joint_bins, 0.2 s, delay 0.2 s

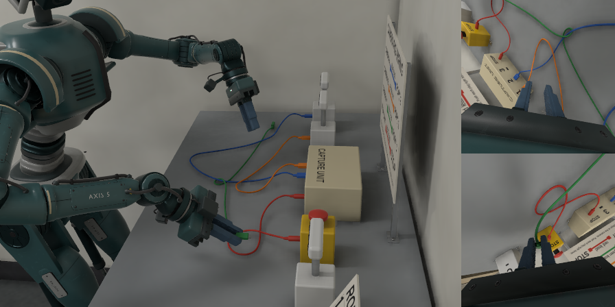R joints 38 71 -59 115 39 -35 66, 514 -284 922, 72 26 -64, -3 94 35, 12. L joints 60 47 -59 112 69 -74 88, 495 134 991, 35 -37 -86, -42 76 -50, 26. Torso joints 426. Base. Camera 704 -1265 1587, -17 89 -43, 98 17 -5

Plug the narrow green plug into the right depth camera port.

133 135 125 108 148 134 90 0 130 133 129 112 131 108 147 60 128 128 128 128
